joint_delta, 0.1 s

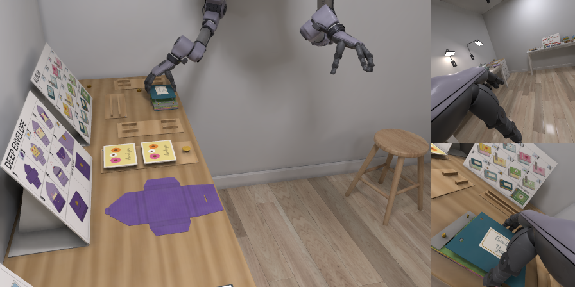R joints -40 9 107 -34 -47 80, 222 -382 43, 7 2 -100, 61 -79 3, 96, tips 18 -13 122, 26 104 123, 5 103 124, -16 102 121, -42 110 97. L joints -27 6 138 -43 -74 78, 329 401 300, 45 18 -87, -30 -89 -34, 96, tips 15 12 123, 26 -105 124, 5 -106 125, -16 -106 122, -40 -102 103. Torso joints 683. Base. Camera 1704 437 752, -81 -30 -50, -36 93 3

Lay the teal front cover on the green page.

R527472492492492474490t499506501i500496501m500496500r500496501l500500500 B500500500
